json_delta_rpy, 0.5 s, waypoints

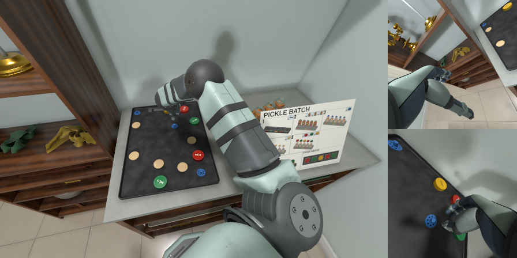R 628 -325 83, -1 0 -100, 72 -70 -1, 14, tips 13 26 104, 20 52 105, 5 53 105, -8 34 55. L 380 229 321, 0 0 -100, -100 0 0, 81, tips 13 10 103, 18 -89 104, 3 -89 105, -11 -90 102. Base. Head -39 49. Camera 116 -48 639, 51 -41 -75, -63 -78 0

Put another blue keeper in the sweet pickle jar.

{"right": {"position": {"x": 5.2, "y": 3.1, "z": -2.4}, "rotation": {"roll": -0.1, "pitch": 0.0, "yaw": 1.5}, "thumb": {"thumb_x": 0.1, "thumb_y": 0.2, "thumb_z": 0.0}, "index": {"index_x": 0.0, "index_y": 0.1, "index_z": 0.0}, "middle": {"middle_x": 0.0, "middle_y": -0.6, "middle_z": 0.0}, "ring": {"ring_x": 0.0, "ring_y": 0.1, "ring_z": -0.6}}, "left": {"position": {"x": -0.4, "y": -0.4, "z": 0.2}}, "base": {"forward": -0.1, "left": -0.1, "turn_left": 0.0}, "head": {"pan": 0.1, "tilt": 0.0}}
